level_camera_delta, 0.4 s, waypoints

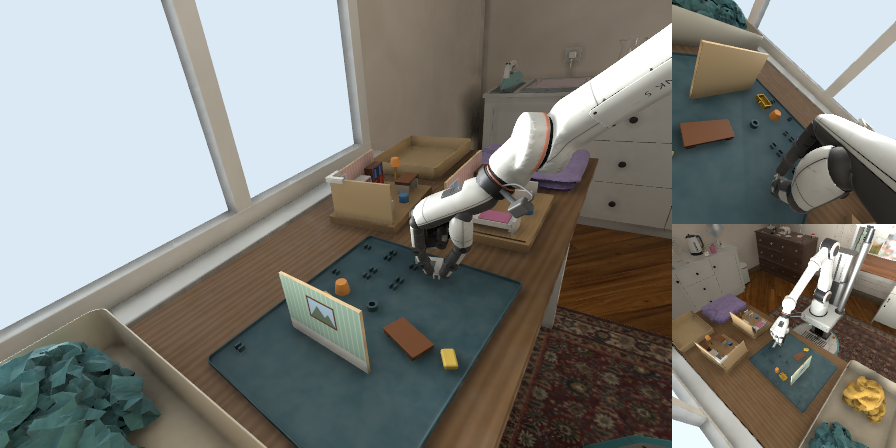R 141 433 570, -5 100 4, -90 -7 43, 0, tips 21 52 177, 23 81 178, 9 64 89, -14 61 80, -31 59 72. Base. Camera 486, -7 47 88, 99 14 0

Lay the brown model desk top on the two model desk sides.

R517512480499493499501t501513496i502488496m500500501r500500500l501500501
